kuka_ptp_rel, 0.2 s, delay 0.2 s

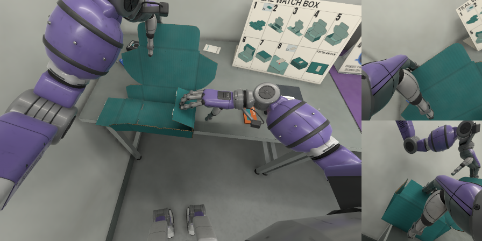R joints 23 42 -24 103 108 -53 -74, 388 -89 937, 13 55 -82, 19 80 57, 96, tips 15 -12 123, 21 104 125, 4 106 126, -13 107 121. L joints 68 16 -41 99 24 -89 33, 573 28 1105, 16 -4 -99, -96 22 -17, 96, tips 11 12 123, 21 -106 124, 4 -108 125, -13 -107 121. Torso joints 510. Base. Head -6 60. Camera 103 -7 1388, 50 -5 -87, -10 -99 0

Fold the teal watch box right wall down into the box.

L: PTP_REL {A1 -0.83, A2 0.86, A3 0.24, A4 3.00, A5 -0.22, A6 -1.25, A7 0.74}
